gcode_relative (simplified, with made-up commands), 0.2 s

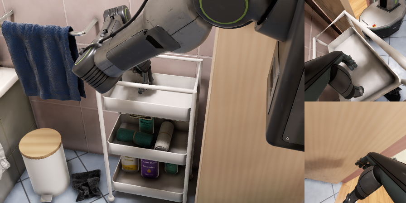R 448 -407 678, 0 0 -100, 100 0 0, 114, tips 18 -13 147, 25 124 148, 5 125 149, -15 125 145, -33 123 122. L 520 602 565, -1 33 -94, -5 94 33, 67, tips 18 -17 148, 28 -102 149, 8 -100 150, -12 -48 79, -25 -47 71. Camera -431 242 1254, 76 22 -61, 28 -96 0

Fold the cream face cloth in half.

T1 G91 G1 X0.1 Y0.1 Z0.0
T2 G91 G1 X-6.1 Y-7.9 Z9.4 A-7.4 B-0.5 C0.2 S64.5
T2 M100 (index) -0.1 5.1 1.2
T2 M100 (middle) -0.5 2.8 0.1
